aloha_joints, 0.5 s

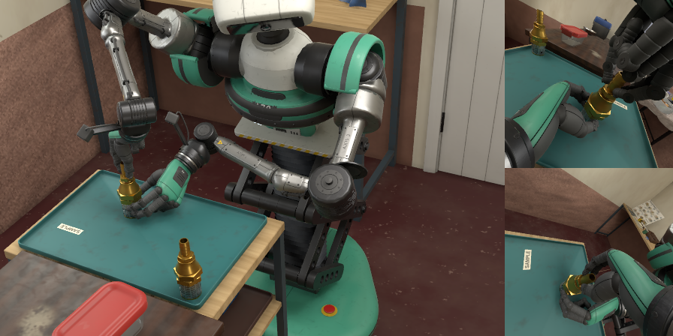R joints 149 16 -134 88 131 -107 172, 489 -167 124, 0 -2 -100, -58 -81 1, 14, tips 14 32 124, 24 62 125, 6 61 124, -10 43 56, -22 41 51. L joints 77 12 -88 116 -3 -88 152, 488 -163 34, 47 -73 -50, -84 -54 1, 33, tips 15 -24 124, 23 -72 125, 6 -72 125, -10 -43 56, -22 -42 51. Torso joints 142. Base. Camera 1493 730 1019, -71 -41 -57, -47 88 -6
[1.342, 0.217, -1.541, 2.021, -0.048, -1.544, 2.652, 0.34, 0.015, -0.024, 0.124, 0.023, -0.072, 0.125, 0.006, -0.072, 0.125, -0.010, -0.043, 0.056, -0.022, -0.042, 0.051, 2.605, 0.286, -2.345, 1.545, 2.278, -1.872, 3.005, 0.15, 0.014, 0.032, 0.124, 0.024, 0.062, 0.125, 0.006, 0.061, 0.124, -0.010, 0.043, 0.056, -0.022, 0.041, 0.051, 0.142, 0.000, 0.000, 0.000]

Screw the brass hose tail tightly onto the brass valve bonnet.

[1.345, 0.215, -1.541, 2.023, -0.049, -1.547, 2.651, 0.19, 0.014, -0.040, 0.120, 0.023, -0.062, 0.123, 0.006, -0.064, 0.123, -0.011, -0.044, 0.055, -0.022, -0.042, 0.051, 2.653, 0.244, -2.417, 1.534, 2.350, -1.839, 2.991, 0.22, 0.015, 0.028, 0.124, 0.024, 0.066, 0.125, 0.007, 0.065, 0.124, -0.010, 0.043, 0.057, -0.021, 0.041, 0.052, 0.141, 0.000, 0.000, 0.000]
